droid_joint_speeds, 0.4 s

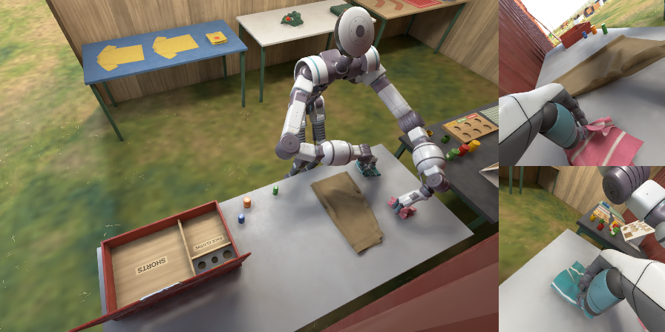R joints 92 43 -90 115 82 -49 -22, 546 10 48, -1 -1 -100, 0 100 -1, 0, tips 22 51 151, 29 71 154, 6 71 153. L joints 88 17 -61 54 90 -73 -64, 864 5 46, 0 0 -100, 0 100 0, 0, tips 22 -50 152, 30 -71 154, 6 -70 153. Torso joints 468. Base. Camera 1200 -1077 1369, -57 25 -78, 39 92 0

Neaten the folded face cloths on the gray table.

[-0.04, 0.01, -0.01, -0.03, -0.01, 0.03, -0.05, 1.00, 0.000, 0.000, 0.000, 0.000, 0.000, 0.000, 0.000, 0.000, 0.000, -0.02, -0.03, 0.00, -0.05, -0.02, 0.03, -0.03, 1.00, 0.000, 0.000, 0.000, 0.000, 0.000, 0.000, 0.000, 0.000, 0.000, 0.000, 0.000, 0.000, 0.000]
